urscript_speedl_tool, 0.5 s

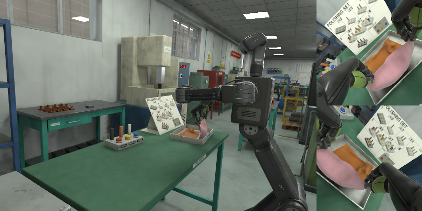R 383 334 1572, 13 99 -8, -94 15 32, 0, tips 15 39 126, 22 54 127, 3 52 127, -12 47 122, -28 49 110. L 301 334 1406, 13 99 -7, 77 -15 -62, 0, tips 16 -40 126, 21 -49 125, 4 -51 127, -13 -47 122, -28 -49 109. Base. Camera 472, 1 16 99, 100 -5 0

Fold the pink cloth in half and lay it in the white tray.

speedl(in_tool([-0.013, 0.103, 0.080, -0.13, -0.01, 0.00]), a=5) # right
rq_move(254) # right
set_thumb([0.000, 0.000, 0.000]) # right
set_index([0.000, 0.000, 0.000]) # right
set_middle([0.000, 0.000, 0.000]) # right
set_ring([0.000, 0.000, 0.000]) # right
set_little([0.000, 0.000, 0.000]) # right
speedl(in_tool([-0.027, -0.100, 0.082, 0.11, -0.03, -0.01]), a=5) # left
rq_move(255) # left
set_thumb([0.000, 0.000, 0.000]) # left
set_index([0.000, 0.000, 0.000]) # left
set_middle([0.000, 0.000, 0.000]) # left
set_ring([0.000, 0.000, 0.000]) # left
set_little([0.000, 0.000, 0.000]) # left
set_base([0.000, 0.000, 0.000])
